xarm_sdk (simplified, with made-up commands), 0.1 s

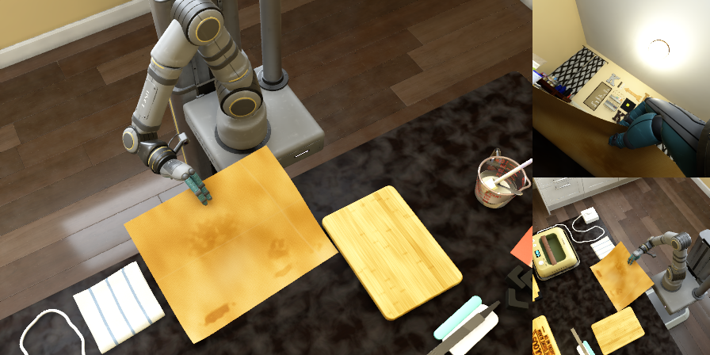R 284 -197 130, 77 27 -58, 59 3 80, 0, tips 12 31 106, 18 39 105, 3 42 106. Camera 939 -372 1217, -49 24 -84, 48 87 -3
arm.set_servo_cartesian([284.2, -197.2, 129.7, 125.7, -7.9, 103.5])
arm.set_gripper_position(0)
arm.move_thumb(11.8, 31.1, 105.9)
arm.move_index(18.1, 39.4, 104.6)
arm.move_middle(3.4, 41.8, 105.6)

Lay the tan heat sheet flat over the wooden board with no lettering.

arm.set_servo_cartesian([327.2, -193.8, 189.7, 125.1, -7.7, 103.6])
arm.move_thumb(12.9, 43.0, 103.4)
arm.move_index(17.2, 35.1, 102.8)
arm.move_middle(3.4, 37.3, 104.4)
